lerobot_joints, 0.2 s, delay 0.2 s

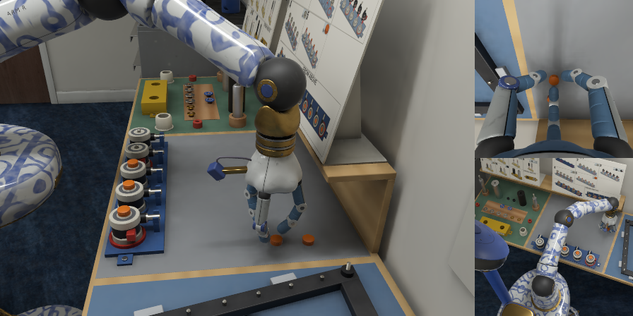R joints -7 64 -48 68 -134 -67 78, 620 -176 36, -1 -1 -100, 49 87 -1, 28, tips 0 -22 146, 19 11 146, -19 11 146. Torso joints 503. Base. Camera 490 -719 479, 12 86 -49, 99 -13 1
{"j1.pos": -6.7, "j2.pos": 63.7, "j3.pos": -47.8, "j4.pos": 67.8, "j5.pos": -134.4, "j6.pos": -67.1, "j7.pos": 78.4, "grip.pos": 20, "thumb_x.pos": 0.0, "thumb_y.pos": -22.3, "thumb_z.pos": 146.5, "index_x.pos": 19.0, "index_y.pos": 11.1, "index_z.pos": 146.0, "middle_x.pos": -19.0, "middle_y.pos": 10.7, "middle_z.pos": 146.4, "t1.pos": 503.0, "forward.pos": 0.0, "left.pos": 0.0, "turn_left.pos": 0.0}

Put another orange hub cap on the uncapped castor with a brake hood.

{"j1.pos": -6.7, "j2.pos": 63.9, "j3.pos": -47.8, "j4.pos": 67.5, "j5.pos": -134.2, "j6.pos": -67.0, "j7.pos": 78.5, "grip.pos": 20, "thumb_x.pos": 0.0, "thumb_y.pos": -22.0, "thumb_z.pos": 146.4, "index_x.pos": 19.1, "index_y.pos": 11.2, "index_z.pos": 146.0, "middle_x.pos": -19.4, "middle_y.pos": 10.6, "middle_z.pos": 146.3, "t1.pos": 503.0, "forward.pos": 0.0, "left.pos": 0.0, "turn_left.pos": 0.0}
